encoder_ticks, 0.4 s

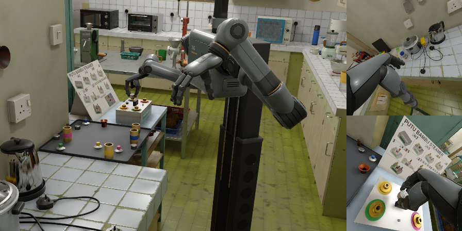R joints -37 13 37 131 23 -70 19, 244 -577 153, 1 0 -100, 69 -72 0, 20, tips 16 27 123, 25 63 125, 6 64 124, -14 42 57. L joints -13 63 55 131 81 -102 16, 381 471 458, 0 0 -100, -100 0 0, 96, tips 17 13 122, 29 -106 123, 6 -107 125, -18 -107 121. Torso joints 799. Base. Camera 879 1476 791, -38 -87 -33, -92 38 5
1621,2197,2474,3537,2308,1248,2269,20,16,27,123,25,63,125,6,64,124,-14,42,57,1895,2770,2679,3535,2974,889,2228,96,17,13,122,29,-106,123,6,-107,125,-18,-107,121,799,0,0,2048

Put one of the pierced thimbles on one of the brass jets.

1595,2189,2579,3471,2350,1275,2273,6,18,45,118,24,53,122,6,57,121,-13,42,57,1895,2770,2679,3535,2973,890,2228,96,17,13,122,29,-106,123,6,-107,125,-18,-107,121,799,0,0,2048
